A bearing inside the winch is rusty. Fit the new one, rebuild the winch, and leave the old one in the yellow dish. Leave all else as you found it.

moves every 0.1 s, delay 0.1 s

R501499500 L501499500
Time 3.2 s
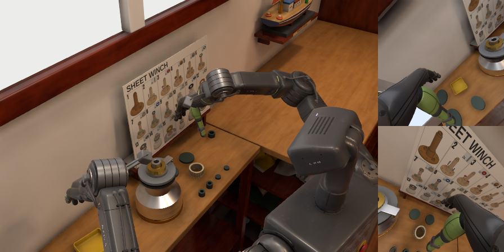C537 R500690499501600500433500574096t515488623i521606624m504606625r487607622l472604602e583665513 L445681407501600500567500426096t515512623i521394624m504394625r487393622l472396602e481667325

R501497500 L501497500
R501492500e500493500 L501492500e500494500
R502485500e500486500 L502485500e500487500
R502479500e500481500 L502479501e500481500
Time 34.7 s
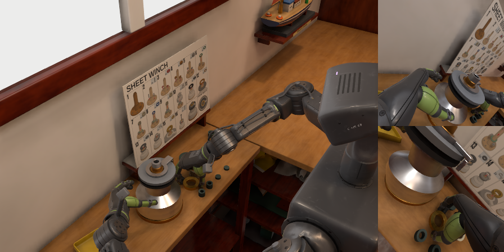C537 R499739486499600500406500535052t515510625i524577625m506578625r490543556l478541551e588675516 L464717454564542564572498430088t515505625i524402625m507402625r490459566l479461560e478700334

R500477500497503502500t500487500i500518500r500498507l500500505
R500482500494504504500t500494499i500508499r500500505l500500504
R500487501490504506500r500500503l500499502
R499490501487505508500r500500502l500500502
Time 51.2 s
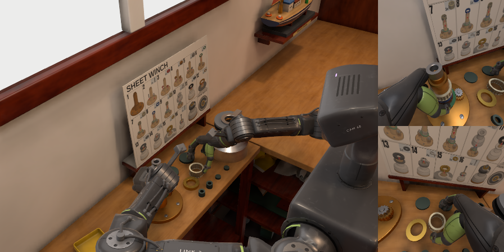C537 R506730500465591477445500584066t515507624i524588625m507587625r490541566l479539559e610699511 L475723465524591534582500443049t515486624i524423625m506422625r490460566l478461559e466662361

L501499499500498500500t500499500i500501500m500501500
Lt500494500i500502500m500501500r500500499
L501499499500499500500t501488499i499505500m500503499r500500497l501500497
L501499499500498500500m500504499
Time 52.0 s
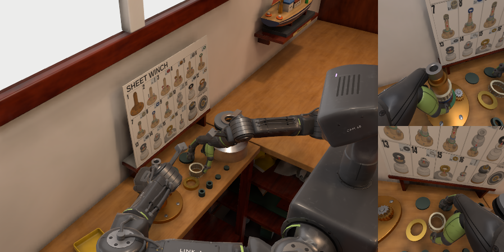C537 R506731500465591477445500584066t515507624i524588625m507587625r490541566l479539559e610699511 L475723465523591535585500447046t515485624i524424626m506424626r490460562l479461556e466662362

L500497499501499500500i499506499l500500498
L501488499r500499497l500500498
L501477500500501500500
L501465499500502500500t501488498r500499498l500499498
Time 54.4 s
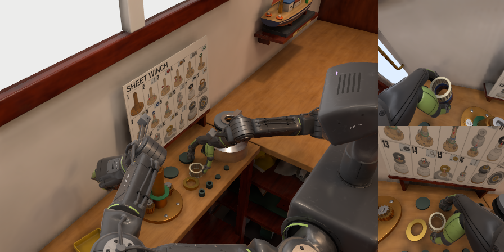C537 R506730500465591477445500584066t515507624i524588625m507587625r490541566l479539559e610699511 L449692442500591542600500499046t515485624i524424625m506424626r490457555l478458550e468645344

L477538477499494500500e499518487
L478543478e500518487
L480544481500499500500e500520489
L483540483e501517489
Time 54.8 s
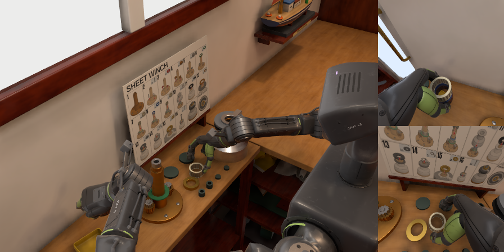C537 R506730500465591477445500584066t515507624i524588625m507587625r490541566l479539559e610699511 L438708432496591542600500509046t515485624i524424625m506424626r490457555l478458550e468653338

L486533485
L491525489
L493514493
L497507496
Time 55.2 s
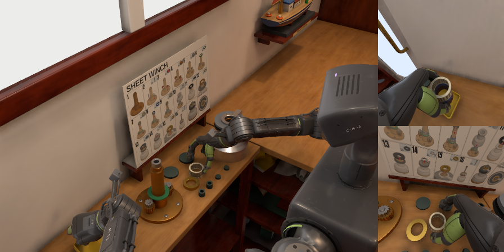C537 R505730500465591477445500584066t515507624i524588625m507587625r490541566l479539559e610699511 L432724426497591542600500509046t515485624i524424625m506424626r490457555l478458550e468660334

hold
hold
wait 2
L502498501
hold
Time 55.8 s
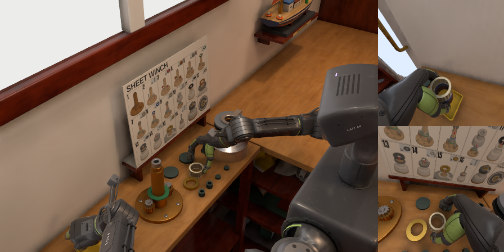C537 R506730500465591477445500584066t515507624i524588625m507587625r490541566l479539559e610699511 L431726425497591542600500509046t515485624i524424625m506424626r490457555l478458550e468661334

hold
hold
L502508500
L503517500500500501500
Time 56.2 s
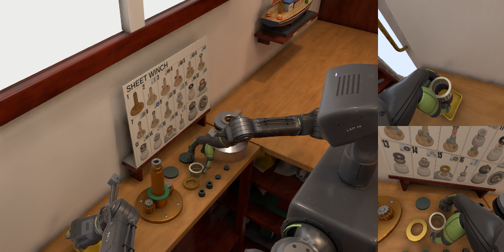C537 R506730500465591477445500584066t515507624i524588625m507587625r490541566l479539559e610699511 L431726425496591542600500509046t515485624i524424625m506424626r490457555l478458550e468661334

L502521500
L501519500e499507505
L501514499e499503505
L501508499e500504501
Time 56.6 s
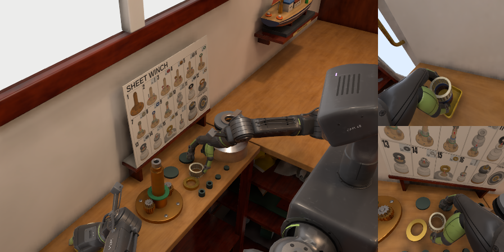C537 R506730500465591477445500584066t515507624i524588625m507587625r490541566l479539559e610699511 L431734425496591542600500509046t515485624i524424625m506424626r490457555l478458550e468665336

L501504499e500503500
hold
L501499500
hold
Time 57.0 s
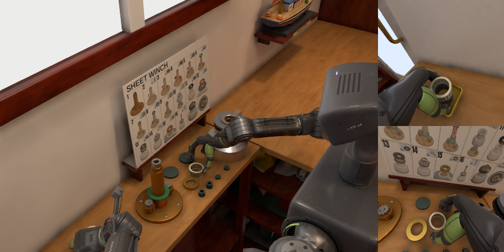C537 R506731500465591477445500584066t515507624i524588625m507587625r490541566l479539559e610699511 L431737425496591542600501509046t515485624i524424625m506424626r490457555l478458550e468665336

hold
hold
R500505500500497500500t500506500i500494500m499495500 Lt501494500i500503500m500503499
R499511501500495501500 L501499500501499500500t500501500i500501500m500501500
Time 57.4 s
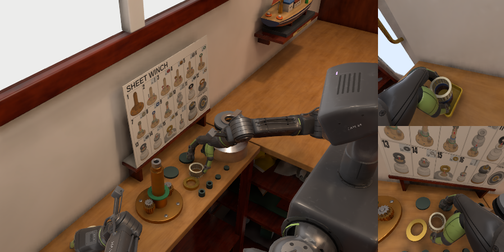C537 R505731500465591477445500583065t515507624i524587625m507587625r490541566l479539559e610699511 L431737425496591542600501509046t515485624i524424625m506424626r490457555l478458550e468665336

R498512501500494501500t500506500i500494500m500495500 Lt500502500i500498500m500498500
R499510501500495500500t500505500i500494500m500495500 L501497500500499500500t500504500i500495500m500495500
R500506500500496500500m500495500 L501487499t500509500i500488500m500488500r500501502l500501501
Rt500504500i500495500m500495500 L501474499t500511500i500488500m500486500r500504504l500501503
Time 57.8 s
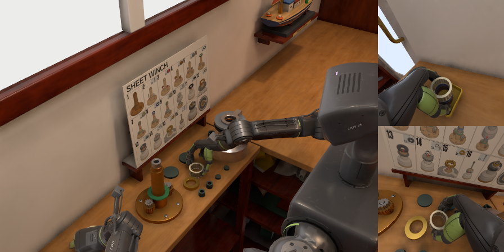C537 R505736501467591474438500579050t515514624i524579625m506580625r490541566l479539559e611700511 L432736425495591542599500511053t515489625i524420626m506420626r490457556l478458550e467665337

R500499500500499500500t500499500i500495500m500495500 L501465499500502500500t500507500m500491500r500501505l501502506
R500498500500498500500t500501500i499500500m500499500 L501463500499503500500r500501503e502483493
Rt500506500i499500500m500499500r500500499 L500471500498504500500r500499504e501485498
R501499500500499500500t501512499i499498500m500498499r500500497l500500497 L501481501497506501500t500499500r500500503l500500502e501489498
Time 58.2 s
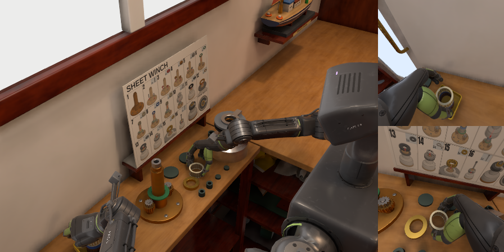C537 R504736501467591473436500577048t515514624i524576625m506577625r490541566l479539559e612699511 L432722425496591542600501508073t515497625i524410626m506409626r490459561l479461556e468660333

R501500499500498500500i500496500m500496499l501500497 L500490501494510502500r500499503
Rt501510499i500494500m500494499r500500497 L500495501492513502500r500500502l500500502
R501499500500499500500r500500497l501501498 L500496501492514502500r500500502
R500499500500498500500t500510499l500500498 L501496501491515502500
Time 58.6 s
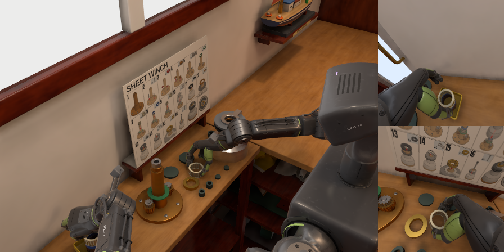C537 R504736501468591472435500576046t515516624i524577626m506577625r490540563l479539556e612699511 L431719426500594533600503491072t515497625i524410626m506409626r490459564l478461558e468656333

Rr500500497l500500498 L501497501491515503500r500501501l501500501
R501497500500499500500r500500497l500500498 L501497502491515503500
R501487500500501500500 L501497502491515502500r500501501
R500476499500503500500r500501497l500501498 L501497502491515502500e500490505
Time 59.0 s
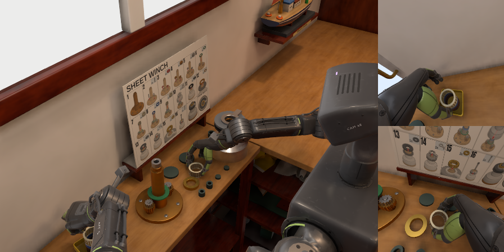C537 R504735501469591472433500574046t515516624i524576626m506577625r490540559l479540553e612699511 L431718426502598519595504468072t515497625i524410626m506409626r490459566l479461559e468654334

R498466496500503501500e491487506 L501496501491515503500
R495460492e486486506 L501497501491515503500
R490459487500499500500r499501499l500501499 L501501500492513502500
R485461481499496500500 L501506500494510502500
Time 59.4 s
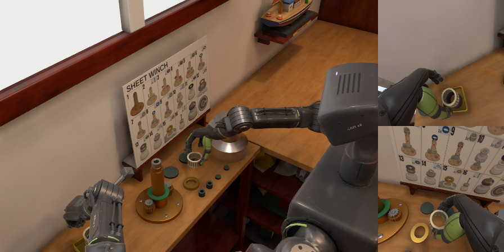C537 R503720499467591473436499576046t515516624i524576626m506577625r491541557l479541552e609694513 L431717426501600505585502447072t515497625i524410626m506409626r490460566l479461559e468650337

R481462477500494500500 L501511501497506501500
R479463475500493500500 L501514500498503500500
R478464474500492500500 L501509499
R479464475500492500500
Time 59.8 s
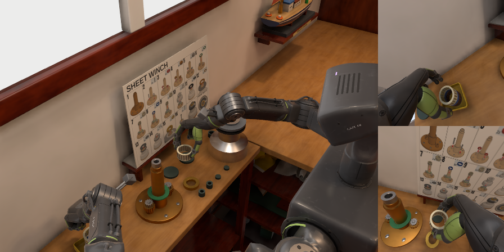C537 R494704489470591470429500570046t515516624i524576626m506577625r490542556l478542551e595690513 L431722426500600500580500440072t515497625i524410626m506409626r490460566l479461559e468651339

R480464475500493500500
R481467477499493500500
R485474482499494500500e476483494
R491482488500497501500 L501499500
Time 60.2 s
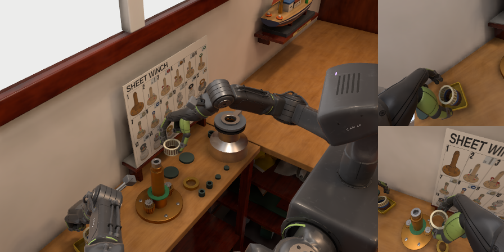C537 R485690478474591466421501562046t515516624i524576626m506577625r490542556l478542551e580683511 L431723426500600500580500440072t515497625i524410626m506409626r490460566l479461559e468652339

R497490494500499501500
R500497498
hold
hold
hold
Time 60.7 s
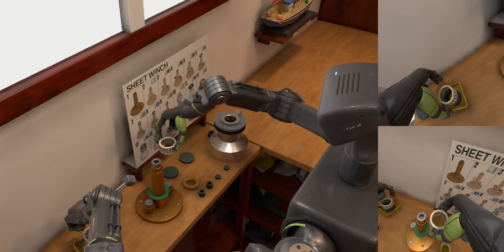C537 R483687476474590466420500560046t515516624i524576626m506577625r490542556l478542551e576680510 L431723426500600500580500440072t515497625i524410626m506409626r490460566l479461559e468652339

hold
R502499501
R503499501
hold
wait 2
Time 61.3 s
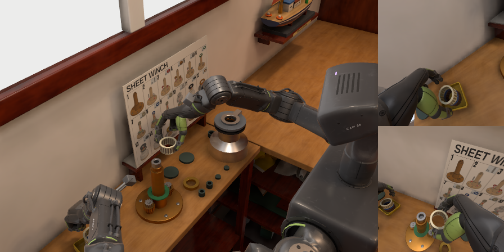C537 R483687476474590466420500560046t515516624i524576626m506577625r490542556l478542551e576680510 L431723426500600500580500440072t515497625i524410626m506409626r490460566l479461559e468652339

R494498490
R487498481
R483499477501500499500
R484501477
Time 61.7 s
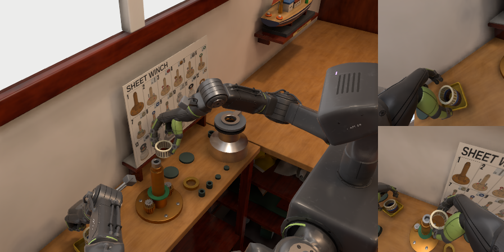C537 R479687471475591466420500560046t515516624i524576626m506577625r490542556l478542551e572680508 L431723426500600500580500440072t515497625i524410626m506409626r490460566l479461559e468652339

R490507484500500500500t502510499r500501499
R496513492
R500518498
R501518500
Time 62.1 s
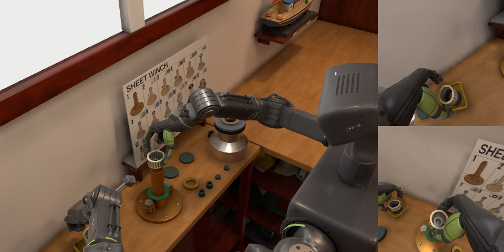C537 R475692465475591466420501560046t516516624i524576626m506577625r490543556l478542551e566681503 L431723426500600500580500440072t515497625i524410626m506409626r490460566l479461559e468652339

R502516500
R502516500
R502521500
R502528500e507514499
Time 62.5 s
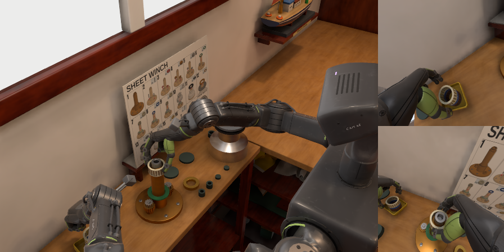C537 R475700465475591466420501560046t516516624i524576626m506577625r490543556l478542551e568686503 L431723426500600500580500440072t515497625i524410626m506409626r490460566l479461559e468652339

R502532500e508514499
R502532500
R502529500
R502525500t500510499i500495499
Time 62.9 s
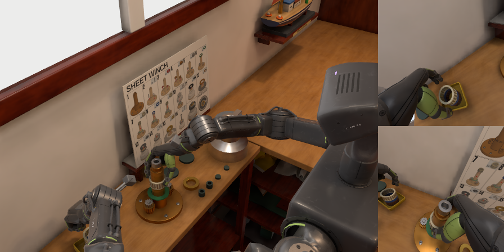C537 R475712465475591466420501560046t516516624i524576626m506577625r490543556l478542551e571692502 L431723426500600500580500440072t515497625i524410626m506409626r490460566l479461559e468652339

R502517500
R502510500
R502505500
hold
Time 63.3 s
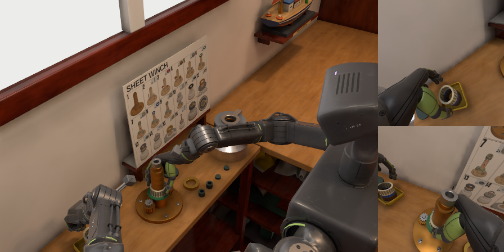C537 R475721465475591466420500560045t515516625i524576625m506577625r490543556l478542551e573697501 L431723426500600500580500440072t515497625i524410626m506409626r490460566l479461559e468652339

hold
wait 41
Rt499510498
hold
hold
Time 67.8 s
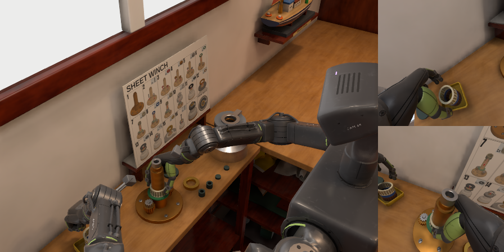C537 R475721465475591466420500560045t515516624i524576625m506577625r490543556l478542551e573697501 L431723426500600500580500440072t515497625i524410626m506409626r490460566l479461559e468652339

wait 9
Rt501510499
hold
hold
R501500500500499499500t501508499i499496499m500496499 L501510500t500497500i500504500m500504500
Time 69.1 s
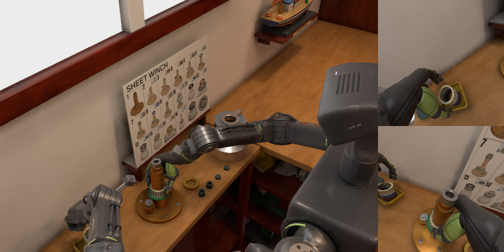C537 R475721465475591466420500560045t515516624i524576625m506577625r490543556l478542551e573697501 L431723426500600500580500440072t515497625i524410626m506409626r490460566l479461559e468652339

R501500500500498499500t500503500i500498500m500498500 L501521500500500501500m500505500
R501500500500498500500t500499500i500501500m500501500 L501523501t500497500i500504500m500505500
R502498500t500497500i500503500m500503500 L502519501t500497500i500504500m500505500
R502486500t500495500i500505500m500505500 L502511500t500497500i500504500m500505500
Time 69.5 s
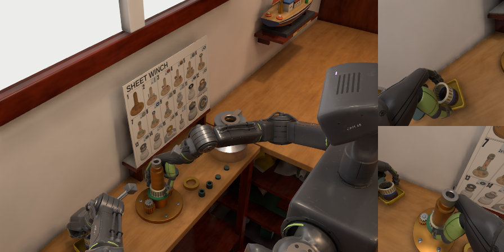C537 R475721465476591465419501558048t515515624i525577625m507578626r490543556l478542551e573696502 L431731426500600500580500440065t515494625i524414626m506414626r490460566l479461559e467655340

R501470500t500486500i500516500m500515500r500498503l500499501 L502502500500499500500t500497500i500505500m500505500
R501458500t500482500i500518500m500519500r500498506l501498505e489478504 L501498500500498500500t500497500i500505500m500506500
R501452500500501500500i499514500m500514500r500499505l500499504e488475504 Lt500497500i500505500m500506500
R501451500r500500503l500499503e487475502 L501498500500498500500t500496500i500505500m500506500
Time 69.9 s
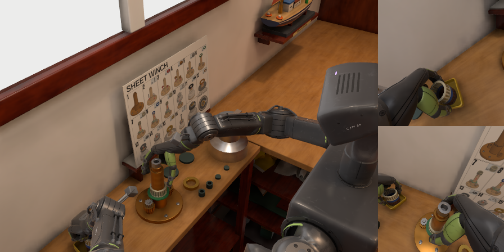C537 R475708465476591466419500559081t515499624i524595626m507596626r490541560l478540554e571691503 L431733426500600500581500442054t515490625i524420626m506421626r490460566l479461559e467657341

R503453502500501500500r500500502l500500502e490474503 Lt500496500i500505500m500506500
R508463508499501501500r500500502 L502499501500499501500t500496500i500505500m500506500
R514473515498501502500r500500502l501500502 L502499501500498501500t500500499i500506500m500501500
R523485525497501502500r500500502 L502499500500498500500t500499500i500501500m500502499
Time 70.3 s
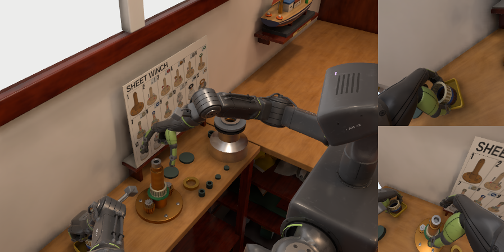C537 R477690467474590465420500560088t515495624i524598626m507599626r490541563l478540557e568681505 L431733426499600500582501443047t515488625i524426626m506427626r490460566l479461559e467657341

R531494534496501503500r500500502l500500502 Lt500493499i500502499m500504498r500500499l500500499
R535498539495501504500r500500502l500500502 L501498500500499500500t501487499i499503499m500506498r500500497l500500497
R537499540495501504500 L501498500500498500500i499504499
R538499541495501504500 L501498500500498500500t501488499i499506499m500506498r500500497l501500497
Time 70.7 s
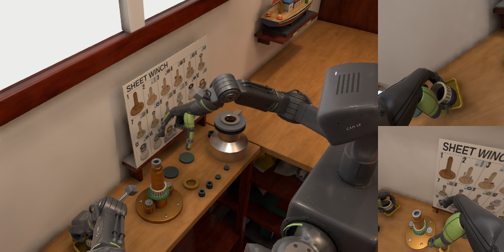C537 R490687482469587461421500561088t515495624i524598626m507599626r490541565l478539559e583683512 L432733426500600500584500445045t515487624i524427625m506428625r490460564l479461558e467657341

R538499541495502504500 L501498500500498500500r500500497
R538499541495502504500 Lr500500497l501499498
R537499540495501504500e553495504 L501497500m500506499r500500497l500500498
R537499541495501503500 L501489500500501500500e501492499
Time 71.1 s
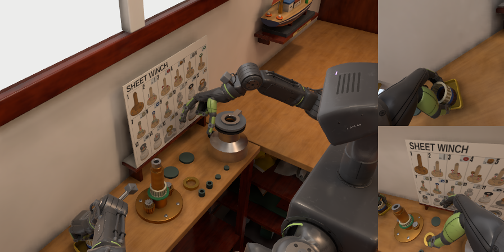C537 R506687500463581455423499563088t515495624i524598626m507599626r490541566l478539559e608685517 L432733426500600500585500447045t515487624i524427625m506428625r490460561l479460555e467657342

R538499541495501503500 L501480500500504500500r500499497l500500498
R538499540495501504500 L504474502500505500500
R537499540495501504500 L508471505500505500500
R537499540495501504500 L515471510500504500500r499499498l500499499
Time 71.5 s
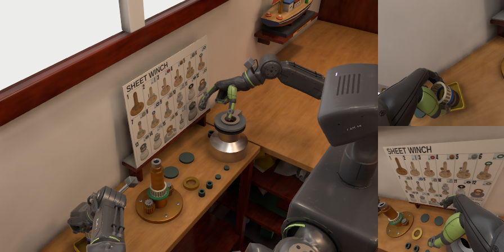C537 R522686518457575450424500565088t515495624i524598626m507599626r490541566l478539559e630681516 L433724427500600500582500443045t515487624i524427625m506428626r490459558l479460553e467653340

R537500539495501504500 L520472516500502500500
R536502538495501504500 L527471521500501500500e500484515
R534506535494502505500 L531470524r500498499l500499499e501480520
R527515528493502506500 L532469526
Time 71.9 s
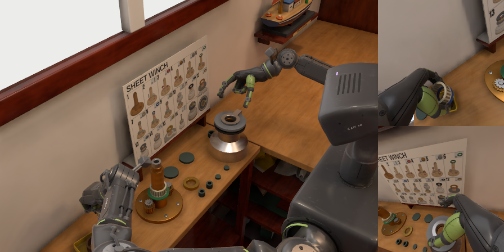C537 R538687535452568445425500566088t515495624i524598626m507599626r490541566l478539559e644675512 L443712435500600500580500440045t515487624i524427625m506428626r490458556l478459552e468648343

R519525519493502506500 L533471526
R511534509493502506500 L532470525
R505541502492502507500 L531471524
R502544498491502507500 L528474521e506483524
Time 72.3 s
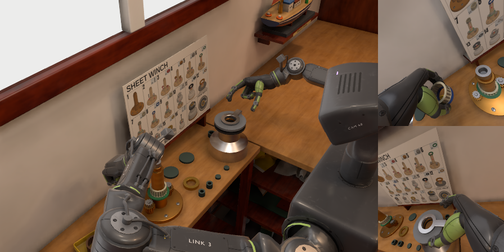C537 R545700543444557440427501569088t515495624i524598626m507599626r490541566l478539559e650674509 L457699447500600500580500440045t515487624i524427625m506428626r490457556l478458551e469640354

R502543498492502506500 L523478518e507483521
R501536498494502505500 L517483512
R500527497495501504500 L512489507
R500514497 L505493503
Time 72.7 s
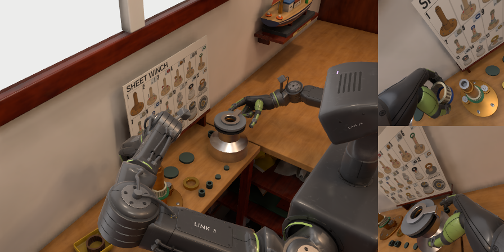C537 R545717543437544436430502571088t515495624i524598626m507599626r490541566l478539559e648686506 L466691454499600500580500440045t515487624i524427625m506428626r490457556l478458551e472633362

R500503498500500501500
L500499498
hold
hold
